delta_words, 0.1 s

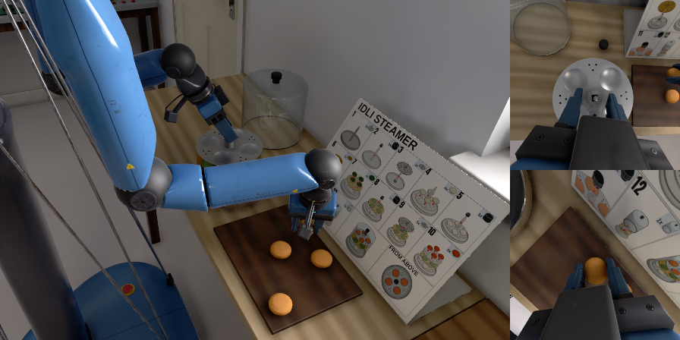R 152 689 664, 2 96 27, 100 0 -8, 40. L -38 574 867, 47 87 16, 32 0 -95, 43. Base. Camera 744, 3 63 78, 100 -5 0

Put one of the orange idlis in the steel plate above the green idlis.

R left 10 up 29 away 35 tipaway 0 close 1 L left 18 up 22 away 16 tipaway 1 cw 2 tipright 2 open 6 B500500500
